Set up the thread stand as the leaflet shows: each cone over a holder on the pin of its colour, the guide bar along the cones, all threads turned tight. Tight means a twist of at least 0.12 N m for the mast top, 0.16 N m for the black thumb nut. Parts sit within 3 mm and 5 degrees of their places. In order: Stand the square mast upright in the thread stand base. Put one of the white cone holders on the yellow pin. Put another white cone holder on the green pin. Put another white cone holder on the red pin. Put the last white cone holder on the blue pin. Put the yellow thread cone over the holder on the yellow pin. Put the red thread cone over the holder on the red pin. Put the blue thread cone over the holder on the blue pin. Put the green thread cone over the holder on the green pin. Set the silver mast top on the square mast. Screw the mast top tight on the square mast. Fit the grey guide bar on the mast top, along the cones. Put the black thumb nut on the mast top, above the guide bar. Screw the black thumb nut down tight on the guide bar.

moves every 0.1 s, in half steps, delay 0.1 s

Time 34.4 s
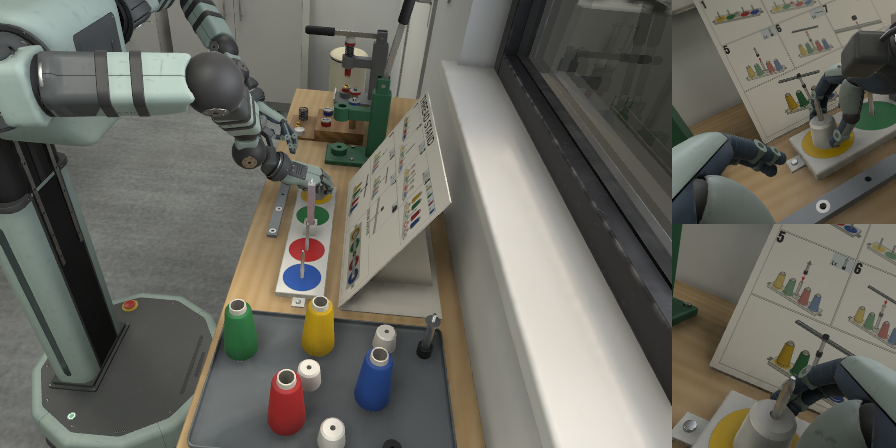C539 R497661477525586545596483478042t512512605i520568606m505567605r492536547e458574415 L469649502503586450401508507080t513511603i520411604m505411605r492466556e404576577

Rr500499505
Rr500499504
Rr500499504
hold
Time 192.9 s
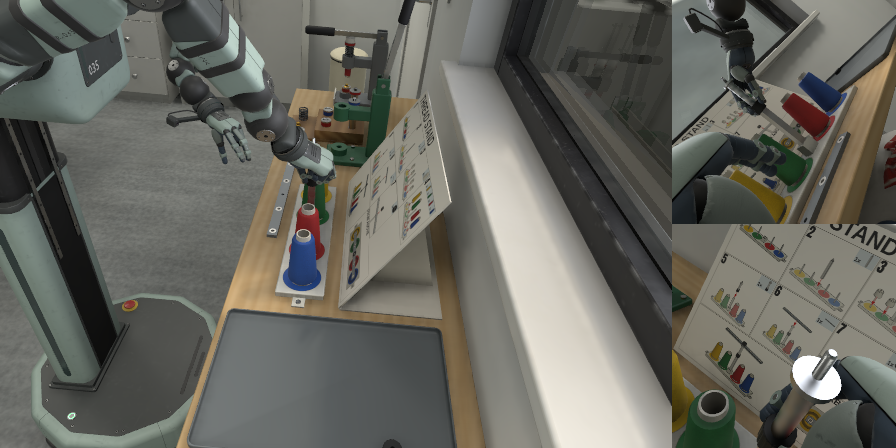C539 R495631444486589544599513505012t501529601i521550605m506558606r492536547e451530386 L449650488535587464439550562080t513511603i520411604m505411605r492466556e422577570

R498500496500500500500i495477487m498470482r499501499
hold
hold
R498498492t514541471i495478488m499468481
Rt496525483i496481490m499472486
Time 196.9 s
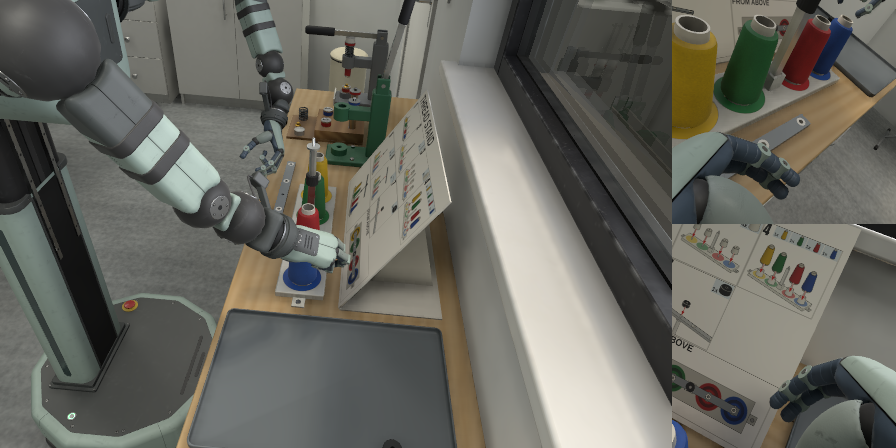C539 R501639389509587548599496488038t512514604i520565605m505565605r492534555e438540350 L460648483431536437429450549037t513486605i520437606m505437605r492466556e444562555

R504552428500506494500 L508498494540474573500t500499500i501500500m500501500r500500499e531484463
R501534450 L508500496545468567500t500493499i500502499m500503499e529484463
R501520470 L508498498549466563500t500502500i500497500m500498500r500500501
R500506488 L506496498551462557500r500500501
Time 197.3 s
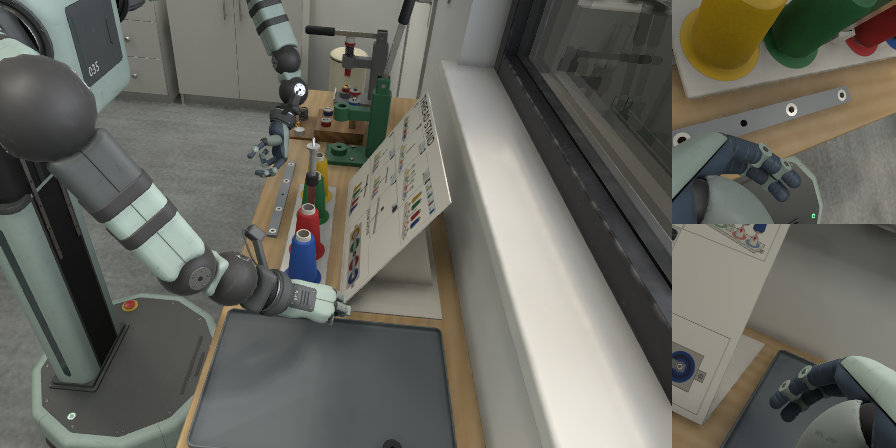C539 R502649375513586549599493485038t512514604i520565605m505565605r492534555e436551344 L463648481431520431460410514029t513482604i520440605m505439605r492466555e450558548

L506496496555458553500
L506494496557456547500
L504492496557454543500
L504492496559450539500
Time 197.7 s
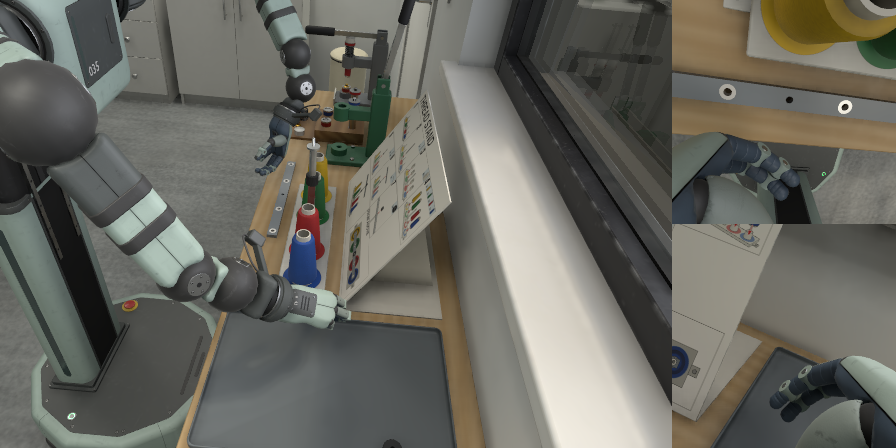C539 R502650374513586548599493485038t512514604i520565605m505565605r492534555e436553344 L465647480446527420500405469033t513483604i520438605m505437605r492466556e455554541

L504492494559446535500
L504492494559444531500
L506490494561444527500
L506490492562442523500
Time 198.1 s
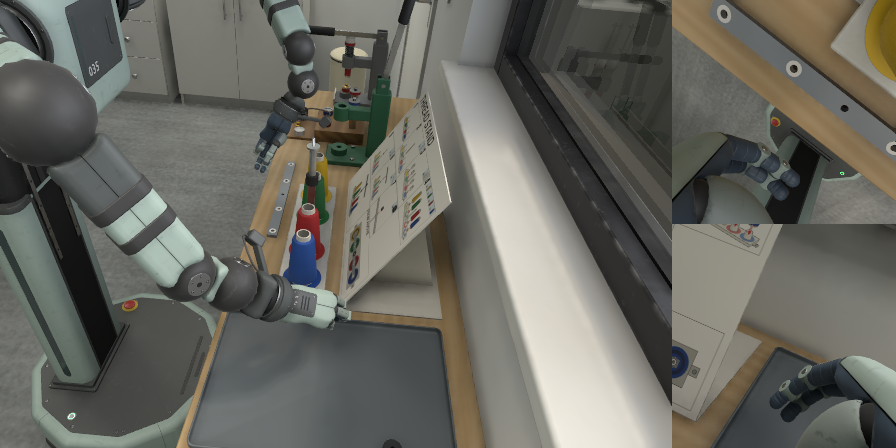C539 R502650374513586548599493485038t512514604i520565605m505565605r492534555e436552344 L467646479470552420541431440033t513483604i520438605m505437605r492466556e458550534

L506492490560440519500
L508494488560438515500
L510494488560438513500
L510494486560436511500
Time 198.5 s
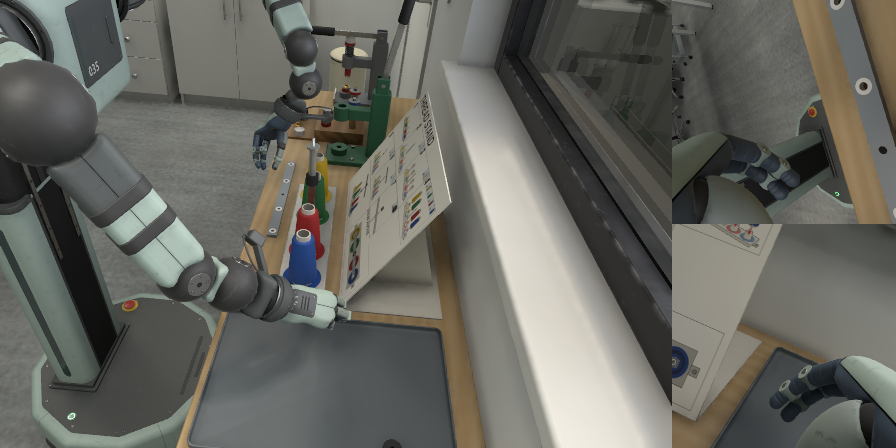C539 R502650374513586548599493485038t512514604i520565605m505565605r492534555e436552344 L470646477493581443575467443033t513483604i520438605m505437605r492466556e461549525

L512494484558436509500
L514498484556436505500
L516506484554438503500
L512526490542452501500
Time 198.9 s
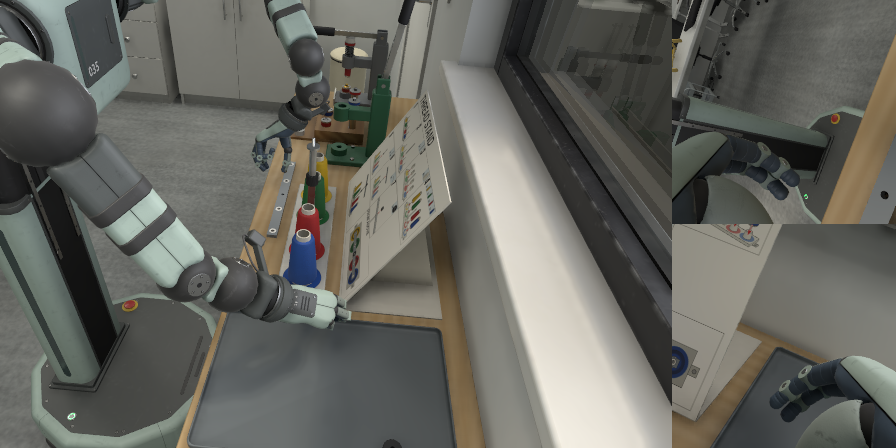C539 R502650374513586548599493485038t512514604i520565605m505565605r492534555e436552344 L474646475506598482597490476033t513483604i520438605m505437605r492466556e464551512

L506540496526470501500
L502540502512486500500
L502528502
R496498502 L500514502
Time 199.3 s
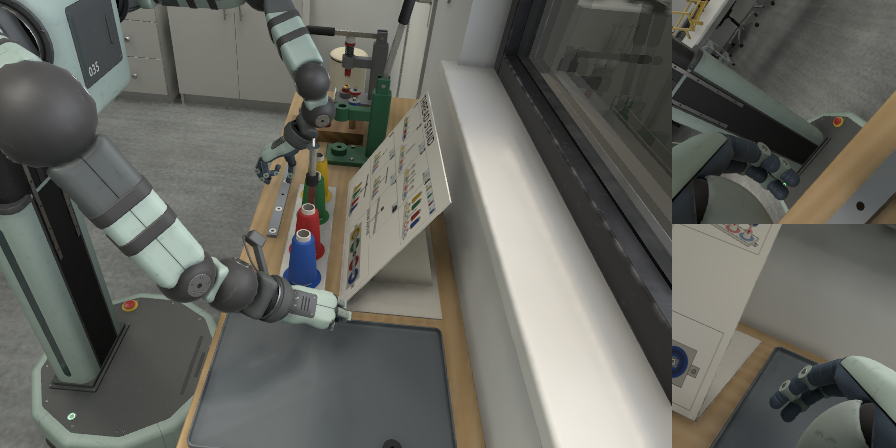C539 R502650374513586548599493485038t512514604i520565605m505565605r492534555e436552344 L476653474507600500600493494033t513484604i520438605m505437605r492466556e465559503

L498504502
hold
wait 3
R500498504 L496498504
R500496506
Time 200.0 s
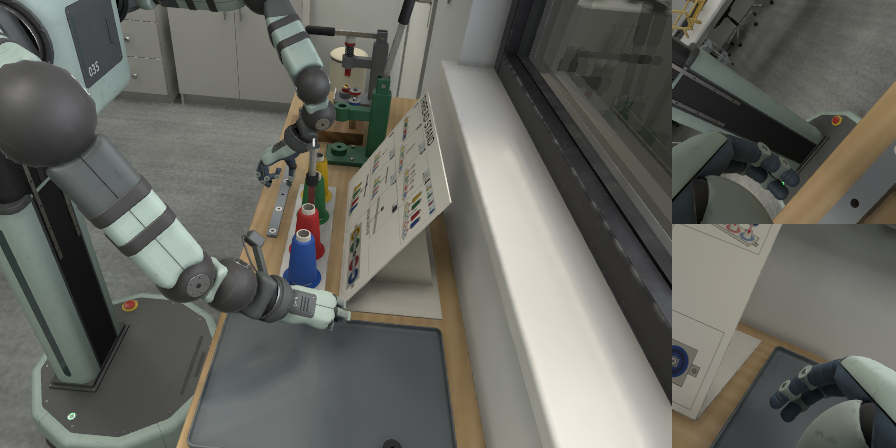C539 R502650374513586548599493485038t512514604i520565605m505565605r492534555e436552344 L476654474507600500600493494033t513484604i520438605m505437605r492466556e465560502

L498498504
hold
hold
hold
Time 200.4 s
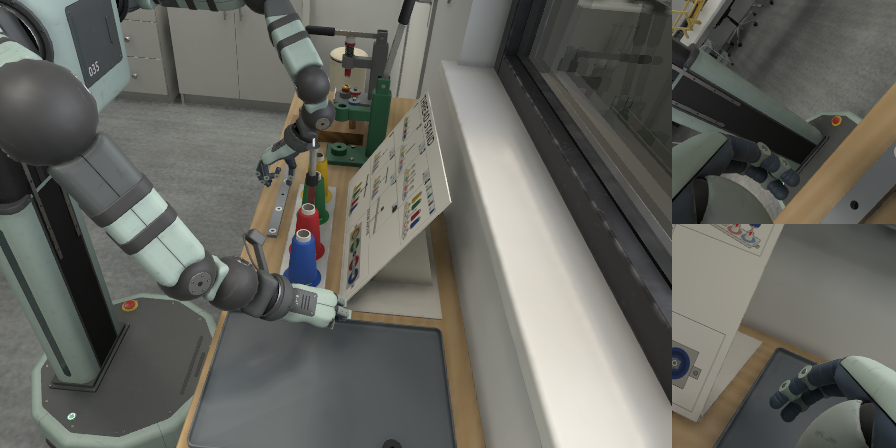C539 R502650375513586548599493485038t512514604i520565605m505565605r492534555e436552344 L476654474507600500600493494033t513484604i520438605m505437605r492466556e465560502

L498514504
L498530506
L500544504500502500500
L502550504t500498500i500501500m500501500
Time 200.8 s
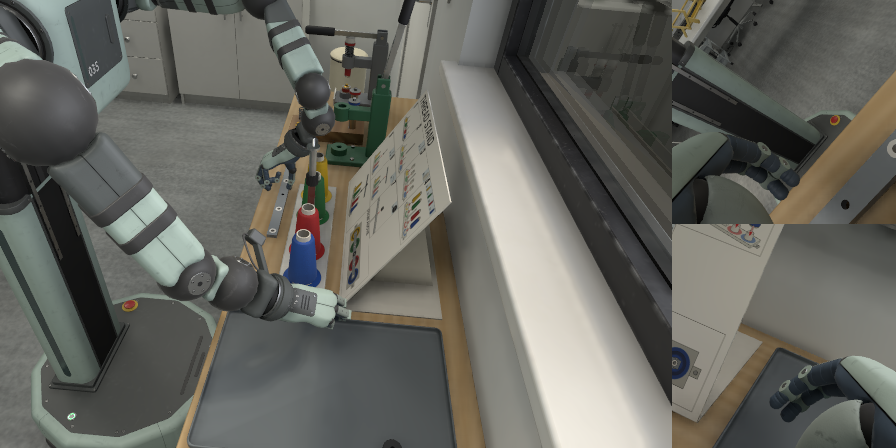C539 R502650375513586548599493485038t512514604i520565605m505565605r492534555e436552344 L476659475507600500600493494033t513484604i520438605m505437605r492466556e465562502

L500542502t500495500i500504500m500504500
L500526502t500491500i500508500m500508500
R498498502 L498512502t500489500i500510500m500510500
Lt500499500i500502500m500501500
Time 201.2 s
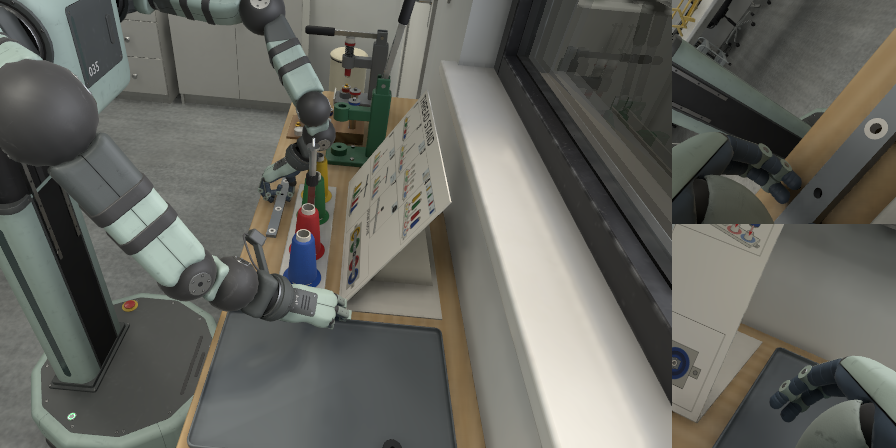C539 R502650375513586548599493485038t512514604i520565605m505565605r492534555e436552344 L476666475507600500600493493024t513478604i520441605m505442605r492466556e465569498

Lt500496498i499503499m500501499r500500499
Lt501489496i499504499m500504498r500500497
Lt502484495i499507499m500507498
Lt501487496i499507498
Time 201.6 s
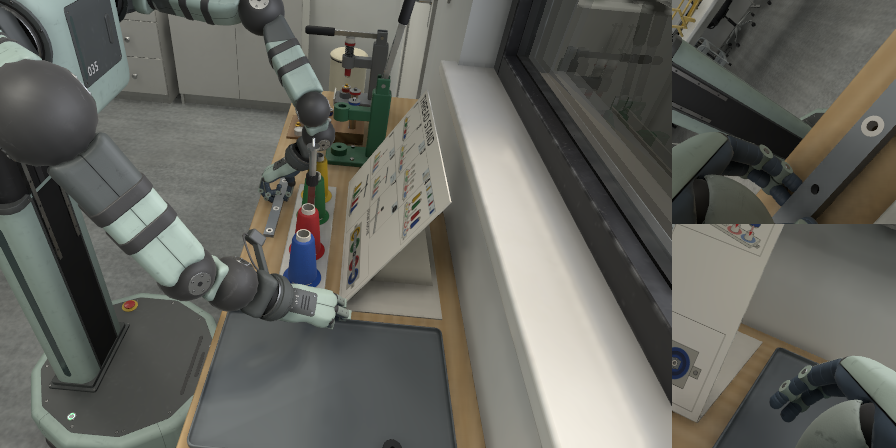C539 R502650375513586548599493485038t512514604i520565605m505565605r492534555e436552344 L476666475506600500600494493018t513474603i520443605m505444605r492466554e465569498

Lt501488496i499508498m499508497r500500498
Li499509498m499509497r500500498
Lt501487496r500500498
Li499508498r500500498
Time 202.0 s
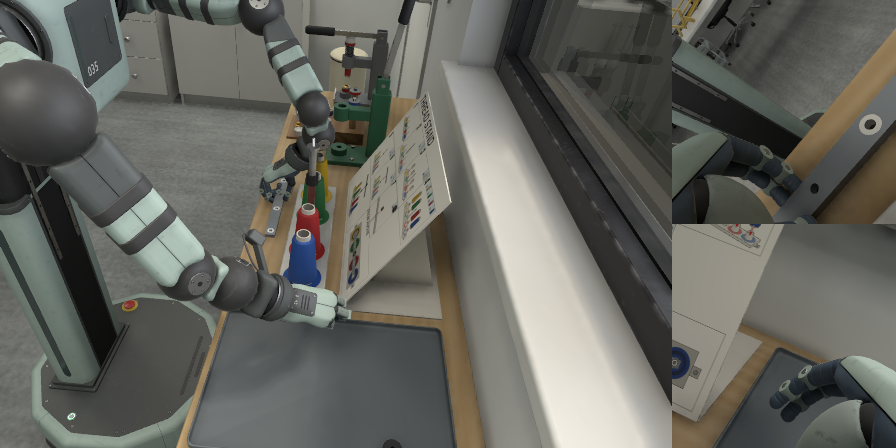C539 R502650375513586548599493485038t512514604i520565605m505565605r492534555e436552344 L476666475506600500600494493017t513474603i520444605m505444605r492466551e465569498

hold
L500498502m500507497r500500498
L500484502
L502458500
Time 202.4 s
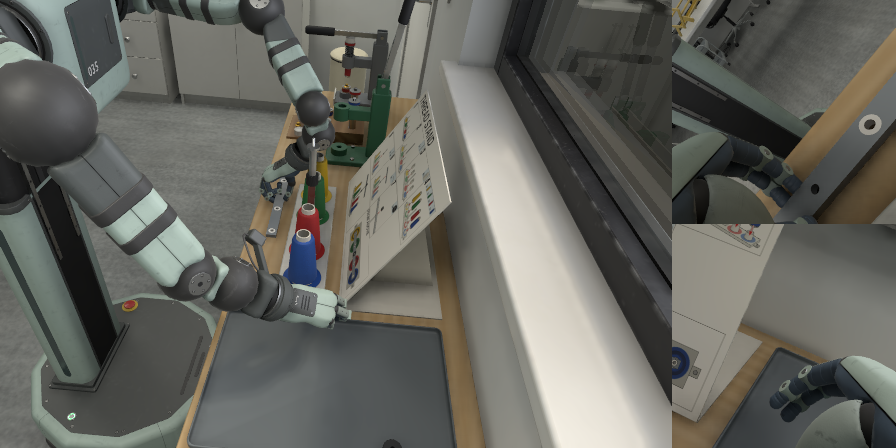C539 R503650375513586548599493485038t512514604i520565605m505565605r492534555e436552344 L476666475507600500600493493015t513473603i519445605m505445604r492466549e465569498

L502428496t501488496r500499498
L504402490498500500500m500505499
L510386482498502500500i500506499
L514388480492518494500r500499499
